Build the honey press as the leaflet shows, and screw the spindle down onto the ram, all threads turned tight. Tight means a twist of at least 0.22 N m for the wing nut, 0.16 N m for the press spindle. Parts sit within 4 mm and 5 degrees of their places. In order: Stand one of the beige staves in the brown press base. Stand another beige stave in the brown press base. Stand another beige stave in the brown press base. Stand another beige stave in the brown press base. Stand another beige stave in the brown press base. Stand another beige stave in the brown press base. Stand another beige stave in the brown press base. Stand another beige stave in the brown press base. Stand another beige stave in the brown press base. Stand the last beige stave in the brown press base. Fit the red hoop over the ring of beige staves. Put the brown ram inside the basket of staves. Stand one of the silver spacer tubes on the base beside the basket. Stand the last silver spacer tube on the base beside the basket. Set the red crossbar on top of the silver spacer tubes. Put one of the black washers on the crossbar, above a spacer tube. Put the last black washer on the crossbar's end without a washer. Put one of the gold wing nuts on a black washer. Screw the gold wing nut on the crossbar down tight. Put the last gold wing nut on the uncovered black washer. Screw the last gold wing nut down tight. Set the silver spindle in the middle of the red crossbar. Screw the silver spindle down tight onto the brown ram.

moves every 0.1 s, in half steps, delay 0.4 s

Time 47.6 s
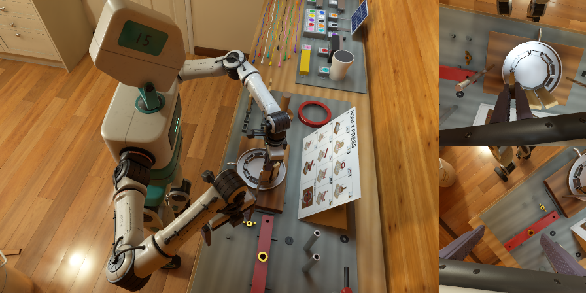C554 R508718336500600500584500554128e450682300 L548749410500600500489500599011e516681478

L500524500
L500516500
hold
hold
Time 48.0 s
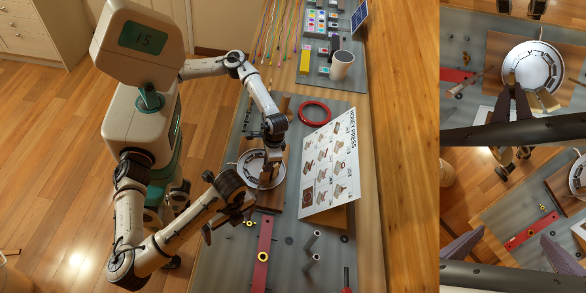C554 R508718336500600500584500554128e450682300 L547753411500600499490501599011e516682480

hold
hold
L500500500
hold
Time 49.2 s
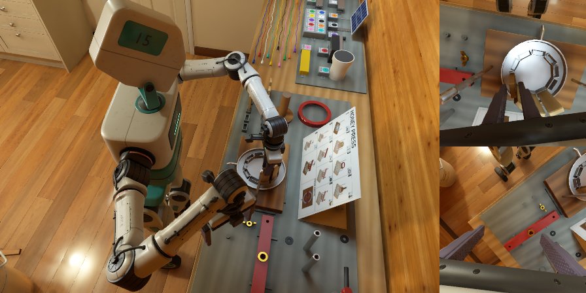C554 R508718336500600500584500554128e450682300 L547755411501600499490501599027e517683480

L474486584500472500500e493472588
L479496597500470502500e487476597
L482502602500468502500
L488506601500468502500
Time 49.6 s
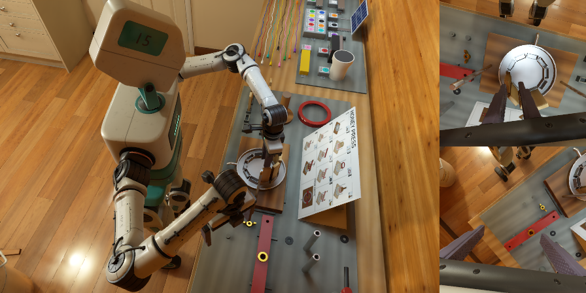C554 R508718336500600500584500554128e450682300 L545746416501600499481501598027e516678484

L494508602500468502500
L499508603502468502500
L505508602502468502500
L509510603502468502500e465506573
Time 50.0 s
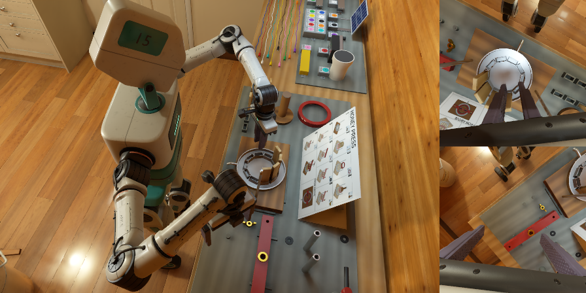C554 R508718336500600500584500554128e450682300 L540745438501600499458501591027e513673506

L513512602500468502500e463508570
L517510601500468500500e463514564
L521512600502468500500e464518557
L525512599502468502500e468518548
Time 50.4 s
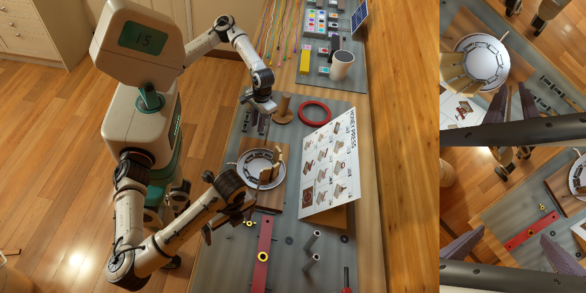C554 R508718336500600500584500554128e450682300 L540747460501600499437501578027e507674525

L530510598502468502500e470518542
L532510597502468500500e473518535
L536510594502468500500e476516528
L539510592502470500500e482514520
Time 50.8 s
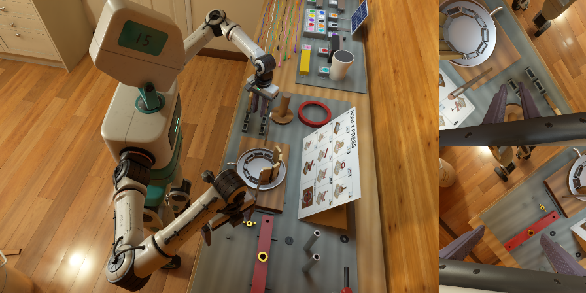C554 R508718336500600500584500554128e450682300 L544749483500600499420501560027e498677540

L540510585500472500500e492512512
L535510574500474500500
L526514550502482500500
L516518525502490500500
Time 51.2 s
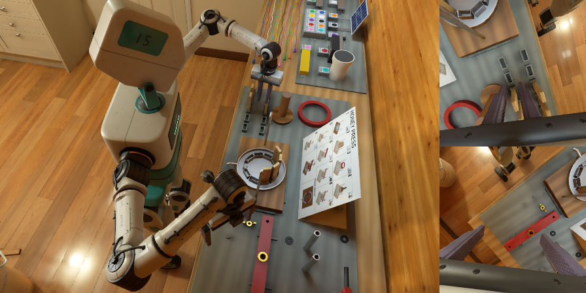C554 R508718336500600500584500554128e450682300 L552751504500600500408500538027e491682549

L508518508
L502518502
L498512500
hold
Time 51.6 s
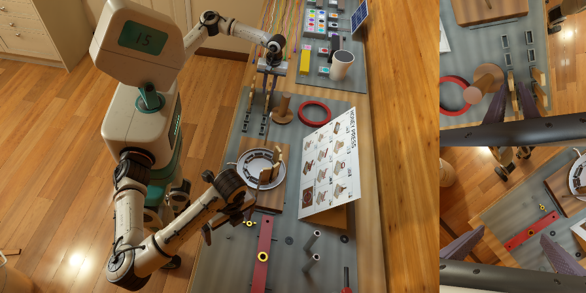C554 R508718336500600500584500554128e450682300 L558754518499600499403500522027e490684551

L500500500
hold
hold
L502508500
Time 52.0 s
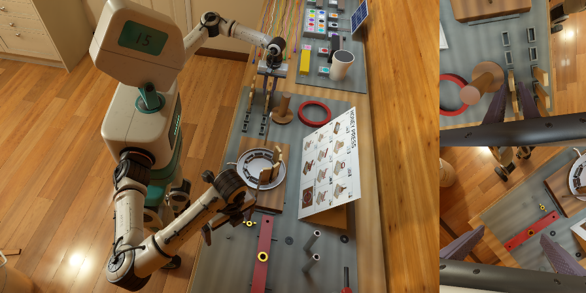C554 R508718336500600500584500554128e450682300 L559758519500600500402500521027e491686551

L503518497500498500494
L503530497
L503540497
L502534498
L500522500
L500510500
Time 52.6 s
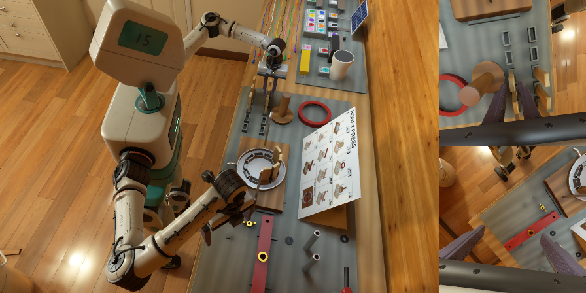C554 R508718336500600500584500554128e450682300 L559759519500600500402500521027e491686550

L500504500
hold
L500500500500500500479
hold
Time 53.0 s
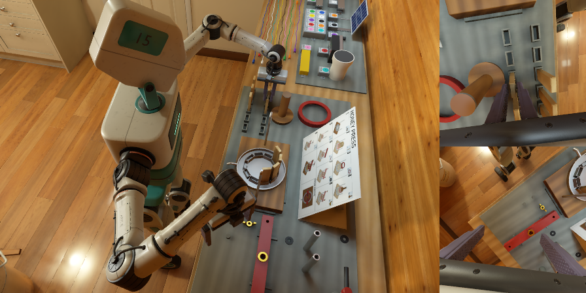C554 R508718336500600500584500554128e450682300 L560766518500600500402500521021e492689550

hold
hold
hold
hold
L500498500
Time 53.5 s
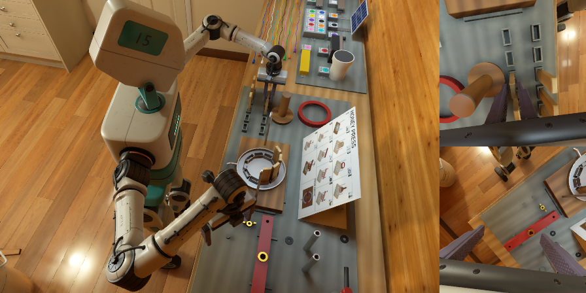C554 R508718336500600500584500554128e450682300 L560767518500600500402500521021e492689550

L500486500
L500470500500498500500
L502444500500490500500
L507420496500480500500e500466490
L517406486500472500500
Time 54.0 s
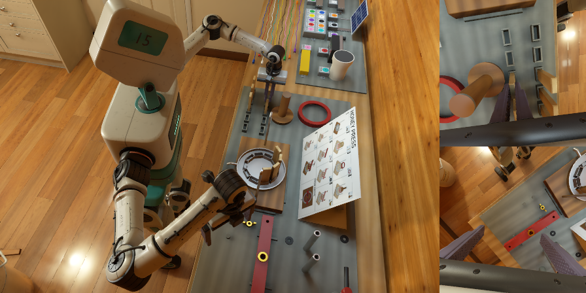C554 R508718336500600500584500554128e450682300 L559766518500600500402500521011e492689550

L527406473502466500500
L536420451502464500500
L537436430500464500500
L529454411500462500500
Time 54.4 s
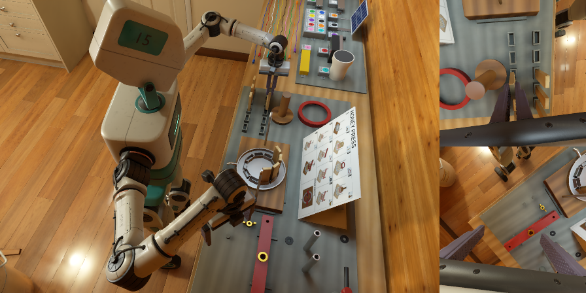C554 R508718336500600500584500554128e450682300 L561752518500600500400500510011e492684549

L517470402500462500500e532472433
L505482394500464498500e525474439
L494488393500464498500e519480447
L484494395500462500500e515484449
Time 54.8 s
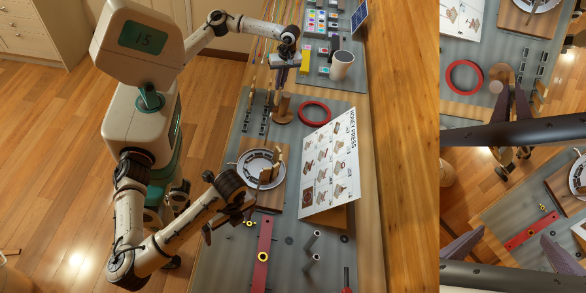C554 R508718336500600500584500554128e450682300 L568735505500600500402500482011e499676538

L477498397500462500500e513484450
L470504396498462500500e510484453
L467508399498462498500e508484453
L463516402500462498500e508488453
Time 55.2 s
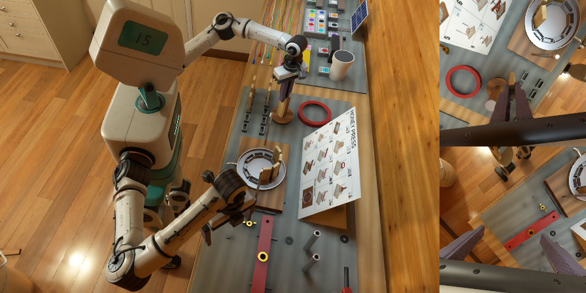C554 R508718336500600500584500554128e450682300 L568732482500600501411500455011e505671524

L460526406500464500500e507492451
L463540420498466500500e507498459
L470550439498468500500
L480550466498478500500
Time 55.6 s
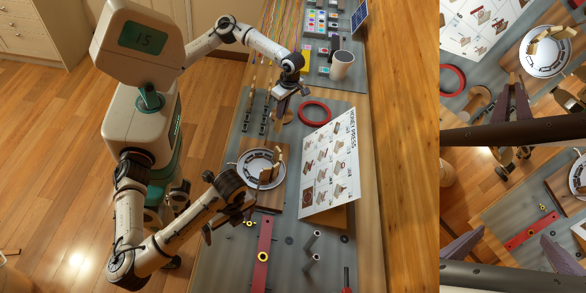C554 R508718336500600500584500554128e450682300 L562733459500600501428501431011e508667513

L493542487498488500500
L500532498498494500500
L500524500
L500514500
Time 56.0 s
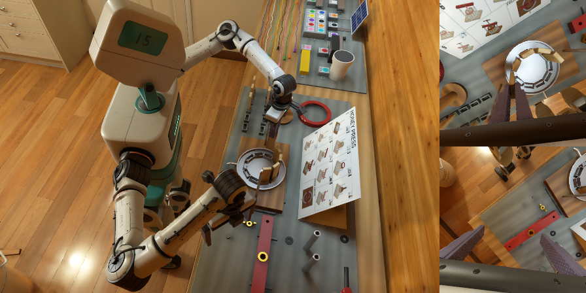C554 R508718336500600500584500554128e450682300 L554742443500600501447500415011e510667503

hold
hold
hold
L502508502
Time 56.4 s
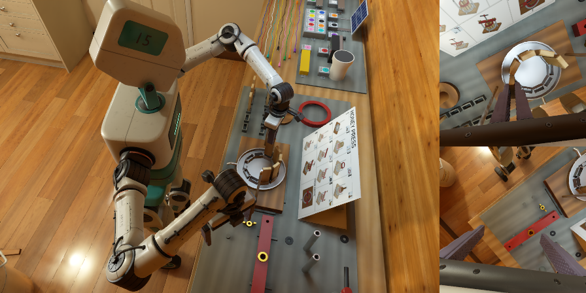C554 R508718336500600500584500554128e450682300 L554749442500600500450500413011e511669503

L504516501502500498500
L504524501
L500526500500500500516
L500526500
L500522500
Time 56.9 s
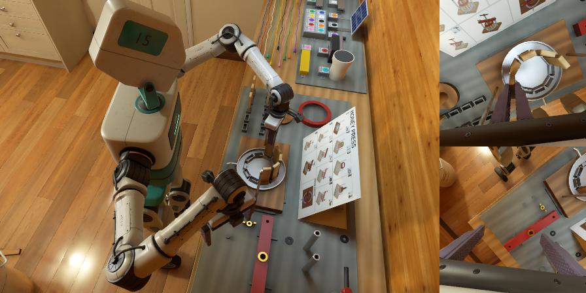C554 R508718336500600500584500554128e450682300 L554751442500600500450500413011e512670503

L500512500
hold
hold
hold
